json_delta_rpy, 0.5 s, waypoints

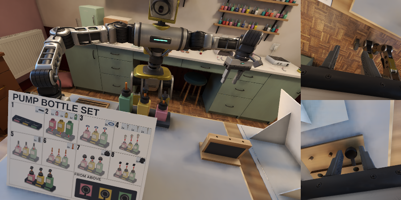R 472 -430 50, 0 0 -100, -17 -99 0, 38. L 300 360 223, 0 0 -100, 2 -100 0, 52. Base. Camera 899 -98 533, -78 9 -62, 2 99 11

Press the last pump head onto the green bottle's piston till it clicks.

{"right": {"position": {"x": -0.3, "y": 0.8, "z": -4.4}, "rotation": {"roll": 0.1, "pitch": -0.1, "yaw": 0.0}, "grip": 0.16}, "left": {"position": {"x": 0.1, "y": 0.3, "z": 0.4}}}
